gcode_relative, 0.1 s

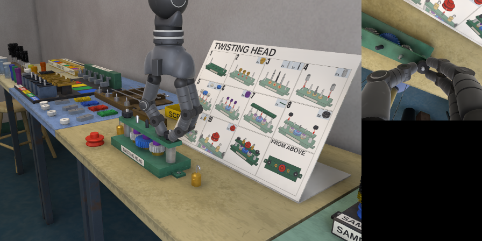R 616 -67 97, 0 -1 -100, 50 -87 1, 16, tips 0 -20 176, 15 18 177, -15 18 177. Base. Camera 316 -657 334, 46 83 -31, 88 -48 0

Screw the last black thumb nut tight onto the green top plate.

G91 G1 X0.4 Y0.1 Z0.1 A-0.1 B-0.1 C-10.3 S1.0
